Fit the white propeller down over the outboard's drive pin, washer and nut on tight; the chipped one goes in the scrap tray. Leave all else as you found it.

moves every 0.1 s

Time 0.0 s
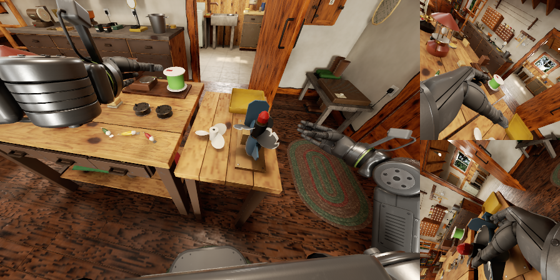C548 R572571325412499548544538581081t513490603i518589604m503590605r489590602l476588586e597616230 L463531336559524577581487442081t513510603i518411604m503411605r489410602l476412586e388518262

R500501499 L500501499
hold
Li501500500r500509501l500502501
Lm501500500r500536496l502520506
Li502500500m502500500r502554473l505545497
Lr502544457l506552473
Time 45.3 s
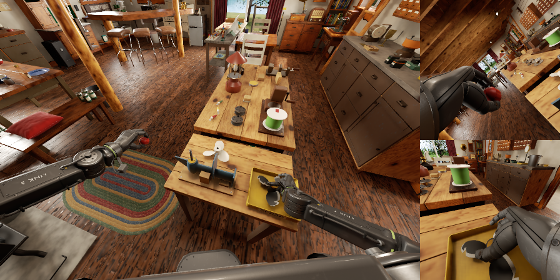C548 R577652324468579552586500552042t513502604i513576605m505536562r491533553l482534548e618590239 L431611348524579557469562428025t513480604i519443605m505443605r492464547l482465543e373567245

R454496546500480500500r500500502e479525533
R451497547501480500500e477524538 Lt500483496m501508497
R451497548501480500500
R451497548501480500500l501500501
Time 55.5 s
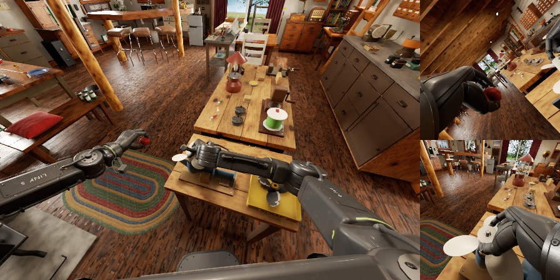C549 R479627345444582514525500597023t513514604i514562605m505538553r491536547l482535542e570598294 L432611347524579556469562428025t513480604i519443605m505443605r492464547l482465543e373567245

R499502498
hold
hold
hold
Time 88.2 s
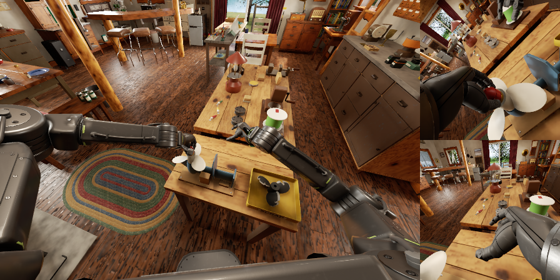C549 R525611358435571528540500592040t513503604i513575605m505537562r492534555l482533550e598599274 L479624345500600500458500409023t515479605i520443606m504443605r492465547l482465543e406547292

L499501498500526499500t500468486i498518494m501514494
L499501498500526499500t498468486
L499500498500500500500
hold
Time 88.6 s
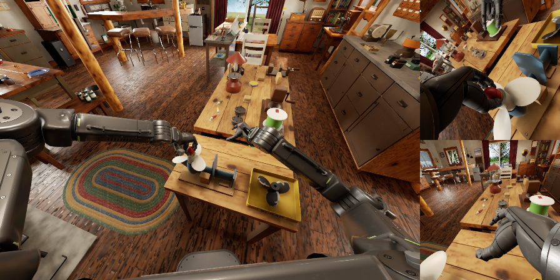C549 R525611358435571528540500592040t513503604i513575605m505537562r492534555l482533550e598599274 L479624345500600500437500422022t517478604i522444606m505443605r491464547l482465543e405544291

hold
hold
hold
L499500499500501500500
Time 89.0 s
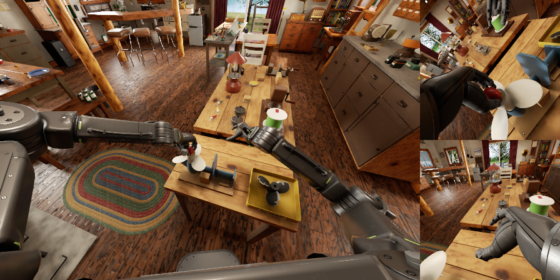C549 R525611358435571528540500592040t513503604i513575605m505537562r492534555l482533550e598599274 L479624345500600500445500416022t515478604i522444606m505442605r491464547l482465543e405546291

L499500499500505500500t498469487i496516494
L499500498500511500500
L499500498500515500500
L498500498500517500500
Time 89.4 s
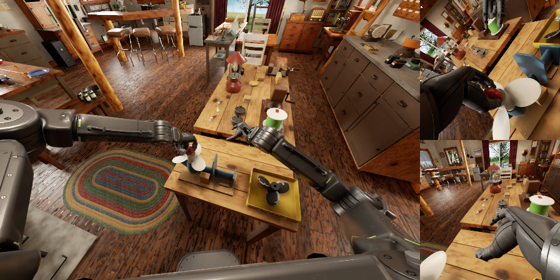C549 R525611358435571528540500592040t513503604i513575605m505537562r492534555l482533550e598599274 L479624345500600499438499422022t515478605i522444605m505442605r491464547l482465543e405545291

L498500498501517500500e508500505
L499500498501516500500t496469486
L499500498501513499500
L499500498500510499500t494469486
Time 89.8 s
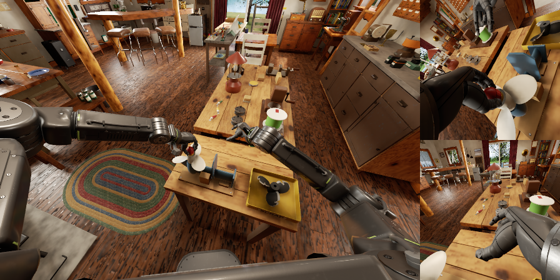C549 R525611358435571528540500592040t513503604i513575605m505537562r492534555l482533550e598599274 L479624345500600500425500433022t517478604i521444605m505443605r491464547l482465543e405544291

L499500498500508499500
L499500498500507500500
L499500498500498500500t492469486
hold
